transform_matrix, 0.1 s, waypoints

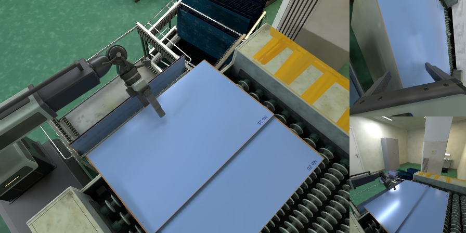R 287 677 834, 74 -1 -67, 67 -1 74, 110. Camera 663 463 1737, -31 26 -91, 68 73 -2
matrix: 0.014 0.667 0.745 0.287 1.000 -0.008 -0.011 0.677 -0.001 0.745 -0.667 0.834; gripper: 0.110

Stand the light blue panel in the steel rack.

matrix: 0.013 0.652 0.758 0.323 1.000 -0.010 -0.009 0.676 0.002 0.758 -0.652 0.827
